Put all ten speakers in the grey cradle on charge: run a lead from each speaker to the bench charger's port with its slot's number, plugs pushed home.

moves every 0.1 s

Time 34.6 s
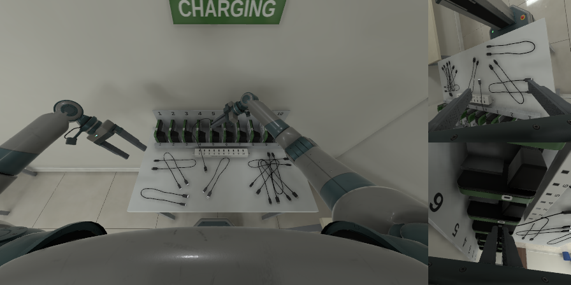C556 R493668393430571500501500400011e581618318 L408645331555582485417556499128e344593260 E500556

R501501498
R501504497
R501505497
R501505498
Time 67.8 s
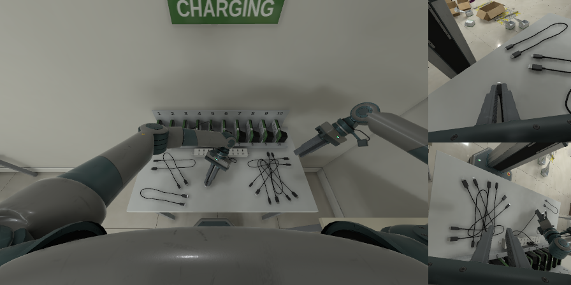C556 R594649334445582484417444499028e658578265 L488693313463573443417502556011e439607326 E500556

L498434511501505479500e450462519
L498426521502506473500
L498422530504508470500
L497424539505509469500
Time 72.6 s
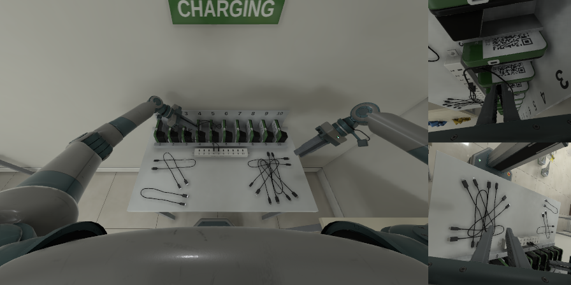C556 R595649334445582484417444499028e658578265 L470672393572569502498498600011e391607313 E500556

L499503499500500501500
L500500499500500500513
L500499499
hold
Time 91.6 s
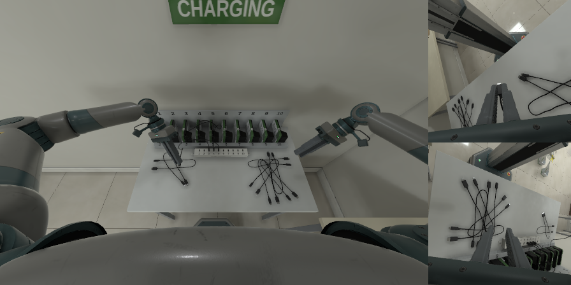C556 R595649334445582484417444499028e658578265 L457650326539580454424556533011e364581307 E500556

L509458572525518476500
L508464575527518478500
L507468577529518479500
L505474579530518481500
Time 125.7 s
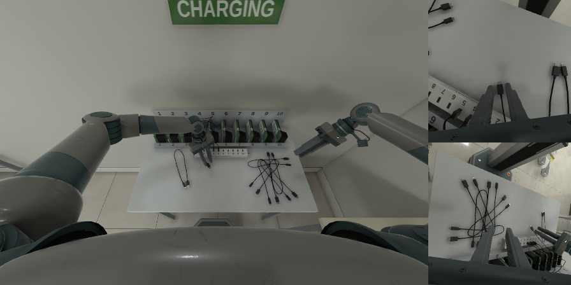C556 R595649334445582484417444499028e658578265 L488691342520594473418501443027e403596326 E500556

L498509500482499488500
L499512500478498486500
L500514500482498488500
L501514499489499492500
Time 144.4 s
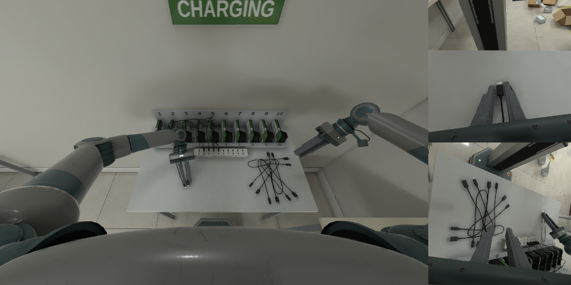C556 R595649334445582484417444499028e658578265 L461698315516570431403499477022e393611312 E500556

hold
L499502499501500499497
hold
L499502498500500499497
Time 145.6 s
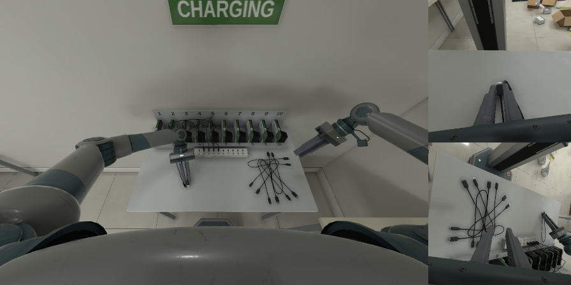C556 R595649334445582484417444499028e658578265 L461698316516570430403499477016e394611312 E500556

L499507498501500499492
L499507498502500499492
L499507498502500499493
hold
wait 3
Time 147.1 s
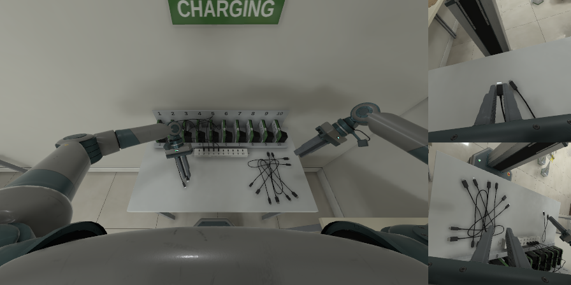C556 R595649334445582484417444499028e658578265 L462685320525575438404526494015e385605310 E500556

L507479523519517472500
L508482526520518472500
L508485528522518473500
L508487529523518474500
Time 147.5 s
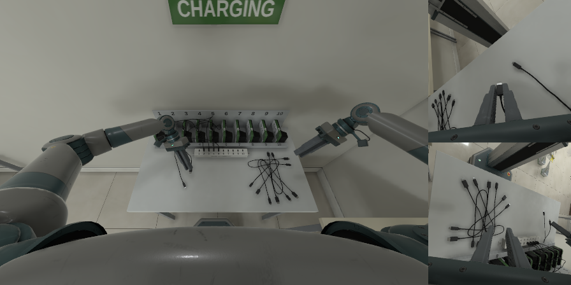C556 R595649334445582484417444499028e658578265 L465680328536578449416551519015e379603307 E500556

L508489529524518476500e490497494
L508490530525519477500
L508492531527519478500
L507494532528519479500
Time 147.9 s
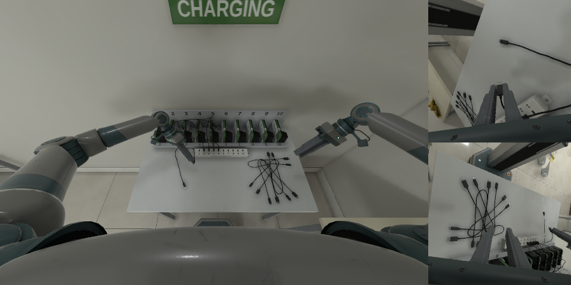C556 R595649334445582484417444499028e658578265 L468676340550579465444560557015e376603305 E500556

L507496531529518481500
L506497532530518482500
L506500532531518484500
L505501532531518485500
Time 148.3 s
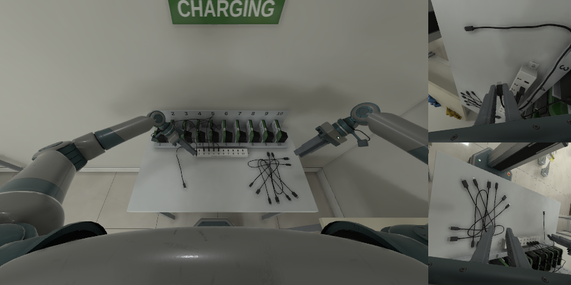C556 R595649334445582484417444499028e658578265 L470675351560578481472543586015e374605302 E500556

L504504531532517487500
L503507530532516488500
L502512526528514491500
L501516520523511493500e506512494
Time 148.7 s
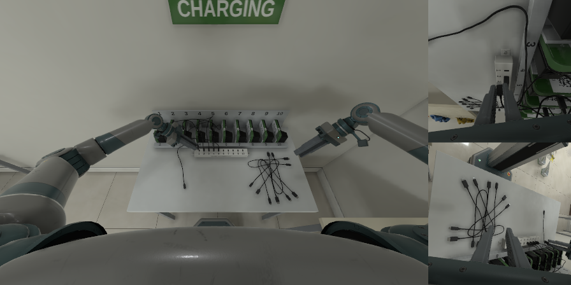C556 R595649334445582484417444499028e658578265 L471678361568574495493512599015e375609298 E500556

L501518513516507496500
L500519508510504497500
L499516503
L499512501
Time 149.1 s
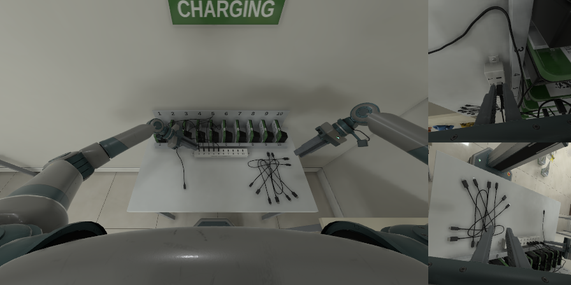C556 R595649334445582484417444499028e658578265 L471685365570571500499501600015e377613297 E500556

hold
hold
hold
hold
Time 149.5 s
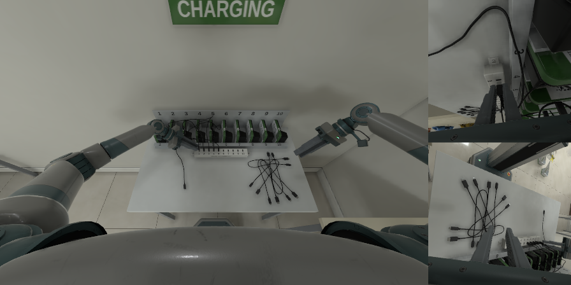C556 R595649334445582484417444499028e658578265 L471686365570572501499501600015e378614297 E500556

L499500498
L499502498
L500504498500500501500
L500506498
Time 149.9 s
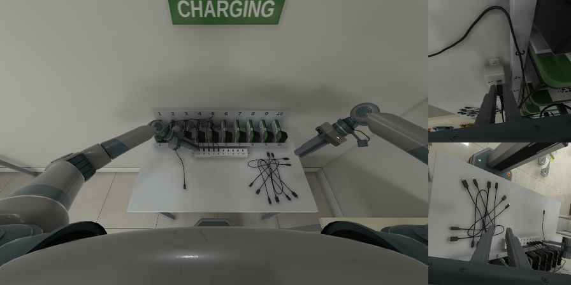C556 R595649334445582484417444499028e658578265 L472687364570572500499501600015e378614297 E500556

L500506498
L499506499
L499506499
L499508498
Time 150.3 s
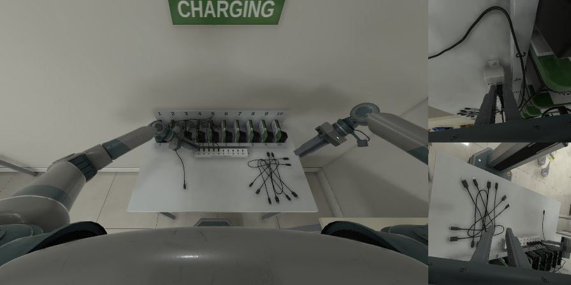C556 R595649334445582484417444499028e658578265 L472688365570572501499500600015e379615297 E500556

L499509498
L499511498
L499511498
hold
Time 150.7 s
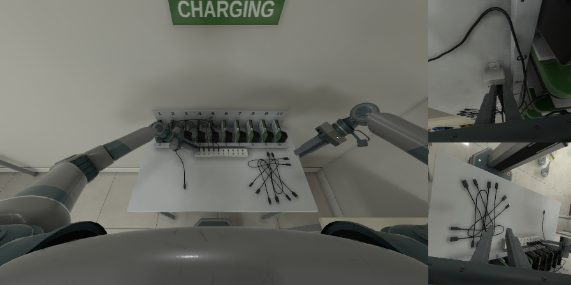C556 R595649334445582484417444499028e658578265 L472690365570571501499500600015e380616297 E500556

hold
L499503498500500501500
L499500498500500500513
L499499498
hold
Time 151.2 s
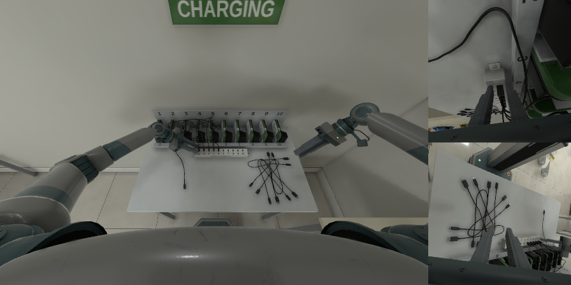C556 R595649334445582484417444499028e658578265 L472690364571571501499501600028e379616296 E500556

hold
hold
L496496499
L492492500
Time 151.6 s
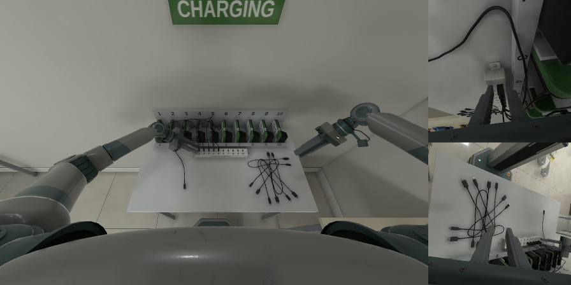C556 R595649334445582484417444499028e658578265 L472690364570571501499500600028e379616296 E500556

L483483500
L475475499
L466465499499500500500
L460459498498499501500
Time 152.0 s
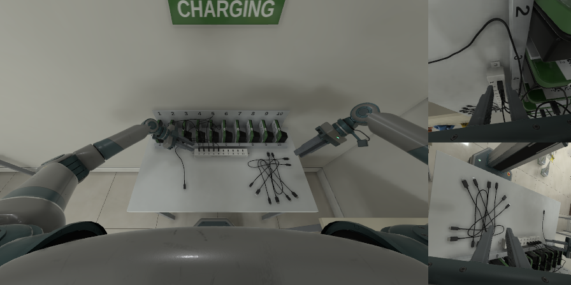C556 R595649334445582484417444499028e658578265 L464682364570571501498501600028e373612294 E500556

L461458495493497502500e472471497
L466462490488495503500e477471500
L476470484481491506500
L484477477475488508500
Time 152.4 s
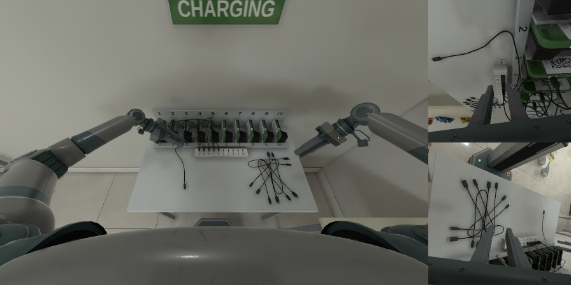C556 R595649334445582484417444499028e659578265 L452669362568574496492513599028e364602293 E500556

L492484471471486511500
L496489467469484512500
L500493465469483514500
L501496464470483516497
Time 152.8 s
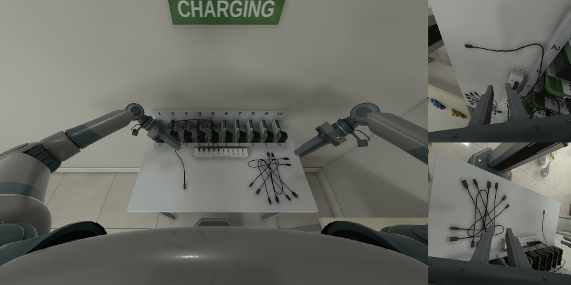C556 R595649334445582484417444499028e658578265 L450665351560578481470544585028e362597295 E500556

L503498464471483517500
L503499464472483518500
L504501464473482520500e509494515
L504501464474482521500
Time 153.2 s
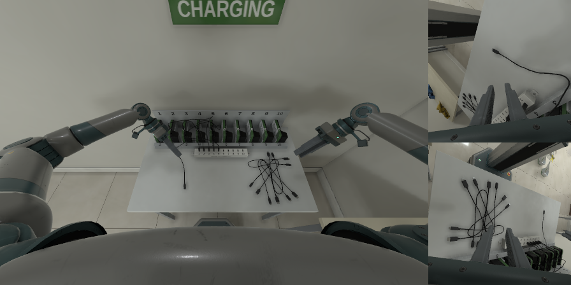C556 R595649334445582484417444499028e658578265 L452665339549580465444559558025e364594299 E500556

L504502464475482522500
L504504464476482523500
L504505465478482525500
L505507465479482526500
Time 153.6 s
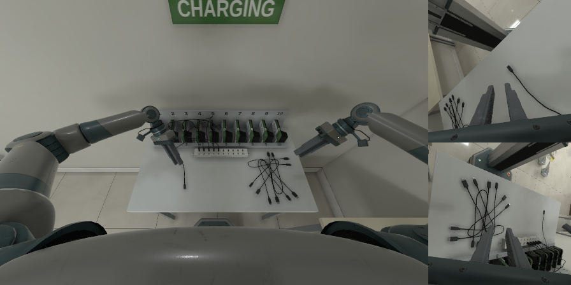C556 R595649334445582484417444499028e658578265 L454666327536579451419553525025e368594303 E500556

L505509466480483527500
L505511467481483527500
L505516470483484527500
L504522474484485527500
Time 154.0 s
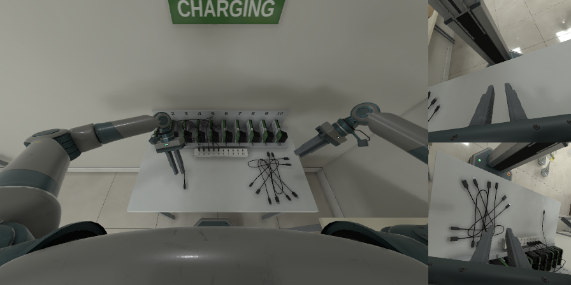C556 R595649334445582484417444499028e658578265 L456670316522576439404526497025e375596308 E500556

L502532479487488523500e528515512
L501539485491491518500
L500542491495494511500
L500540496498497506500
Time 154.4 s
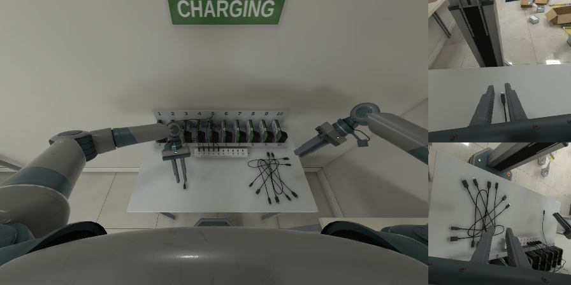C556 R595649334445582484417444499028e658578265 L457683310513571431401502483025e383603311 E500556

L499531498
L499520499
L499510499
hold
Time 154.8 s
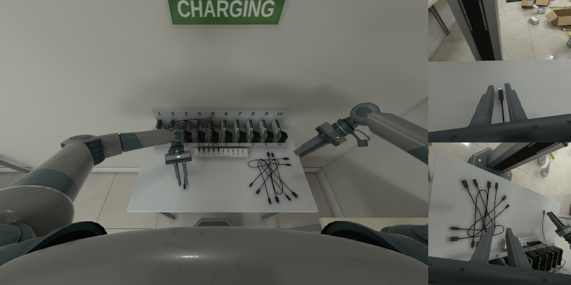C556 R595649334445582484417444499028e658578265 L457691310512571430402500482025e387607311 E500556

hold
hold
L499503499
L499507499
L499512499
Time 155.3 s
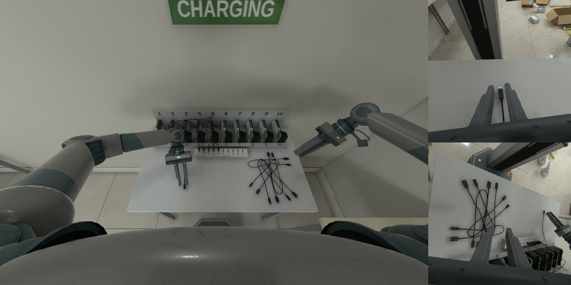C556 R595649334445582484417444499028e658578265 L457692310512571431402500482025e387607310 E500556

L499516499500499500500
L499516498
L499514498
L499510499
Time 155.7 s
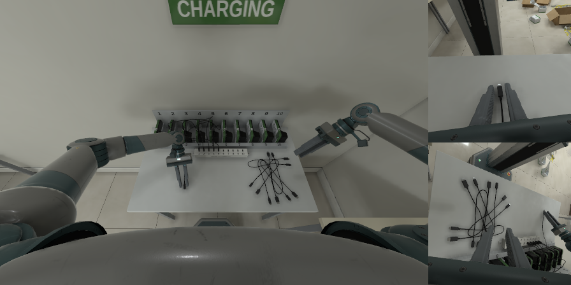C556 R595649334445582484417444499028e658578265 L457698310513571431402500481025e389610310 E500556

L499506499
hold
hold
L500501499500500499475
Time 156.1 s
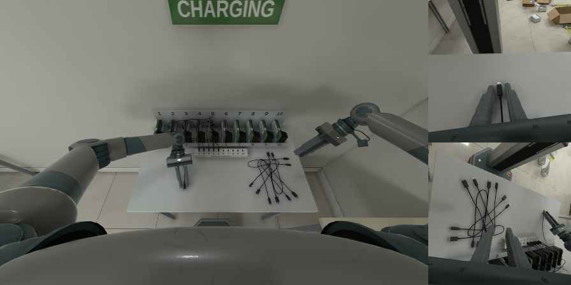C556 R595649334445582484417444499028e658578265 L457699310513571431402500481025e390611309 E500556

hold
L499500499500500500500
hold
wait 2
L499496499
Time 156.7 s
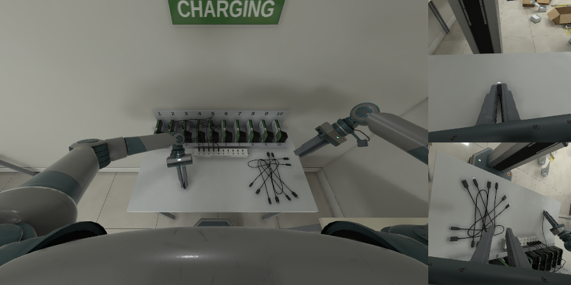C556 R595649334445582484417444499028e658578265 L457699310513571430402500481011e390611310 E500556

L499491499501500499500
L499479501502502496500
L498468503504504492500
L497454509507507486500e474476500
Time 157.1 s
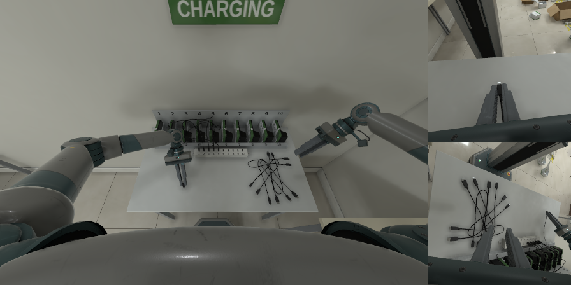C556 R595649334445582484417444499028e658578265 L457692311515573433401506484011e386608309 E500556

L496445516510510480500e468470498
L493441525513514474500
L491441534516516471500
L488445543518518471500
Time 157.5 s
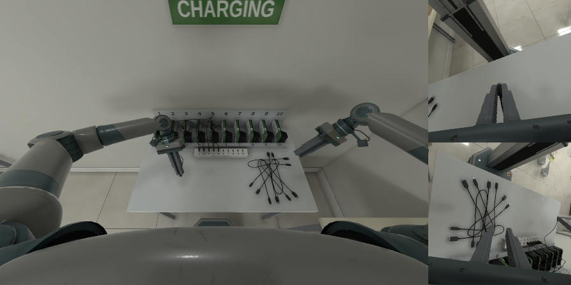C556 R595649334445582484417444499028e658578265 L455672320527577442407536504011e374598307 E500556

L486450549520518472500
L484455555521519473500
L482460558523519474500
L480465560524519475500e491484500
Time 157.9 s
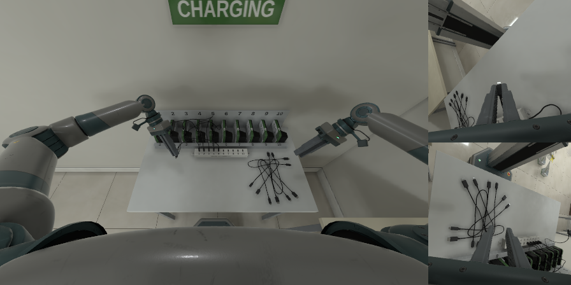C556 R595649334445582484417444499028e658578265 L450658337539579453424557532011e368590305 E500556

L478469562526519476500
L476473563527519478500
L474477564529518479500
L471481564530518481500
